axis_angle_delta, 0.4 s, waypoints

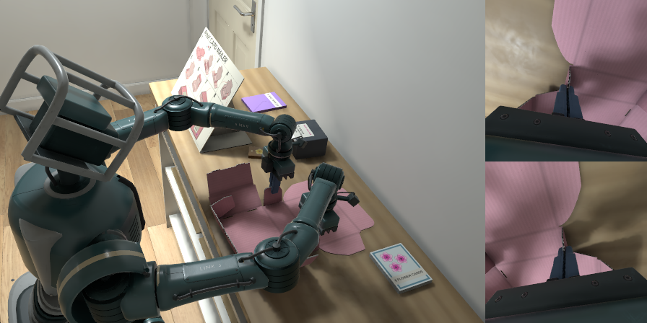R 572 -114 60, -7 2 -100, 1 -100 -2, 2. L 571 98 63, -6 -1 -100, 0 -100 1, 2. Base. Camera 19 -806 989, 35 70 -62, 91 -42 4

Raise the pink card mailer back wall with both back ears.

right position: 0.5 0.0 0.3; rotation: -0.02 -1.00 0.02 15.4; gripper: 0.0
left position: 0.1 0.2 0.0; rotation: 0.03 -1.00 0.04 15.0; gripper: 0.0
base: 0.0 0.0 0.0
